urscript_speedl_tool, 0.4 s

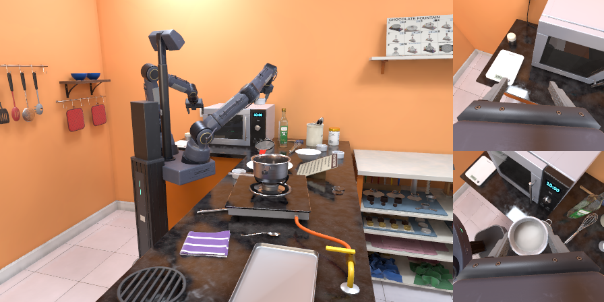R 214 198 2183, -23 86 45, 90 1 45, 73. L -218 283 2319, 3 71 71, 100 0 -5, 88. Base. Camera 1430, 0 24 97, 100 1 0

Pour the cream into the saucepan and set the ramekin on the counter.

speedl(in_tool([0.000, 0.001, 0.001, 0.00, 0.00, 0.00]), a=5) # right
rq_move(99) # right
speedl(in_tool([0.000, 0.000, 0.001, 0.00, 0.00, 0.00]), a=5) # left
rq_move(51) # left
set_base([-0.068, -0.057, -0.613])
